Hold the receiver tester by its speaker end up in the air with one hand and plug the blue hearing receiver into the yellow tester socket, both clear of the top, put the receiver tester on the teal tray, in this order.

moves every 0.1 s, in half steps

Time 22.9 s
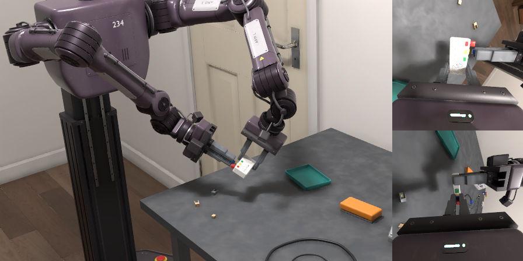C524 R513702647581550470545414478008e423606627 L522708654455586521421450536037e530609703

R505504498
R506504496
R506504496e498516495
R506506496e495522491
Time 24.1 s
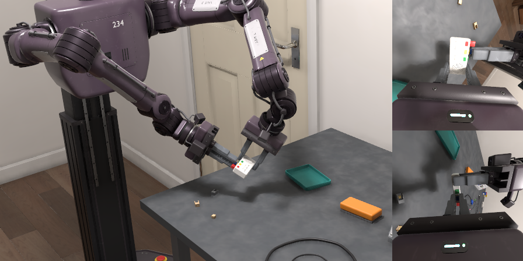C524 R514703647581550470545414478008e422609625 L522708654454586521421450536037e530609703

hold
hold
R497496503500500500514
hold
hold
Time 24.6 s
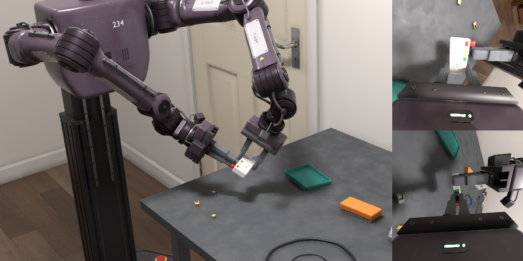C524 R514703647581550470546414478008e422609625 L522708654454586522422449536037e530609703

hold
hold
R496498500
hold
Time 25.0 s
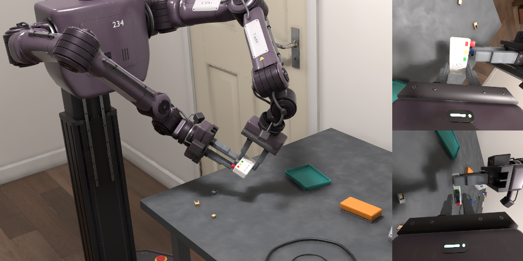C524 R513703647581550470546414478022e422609625 L522708654454586521421450536037e530609703

R488492503
R477484507 L499498502
R463474514 L513498501
R450464519 L530500503499498497500
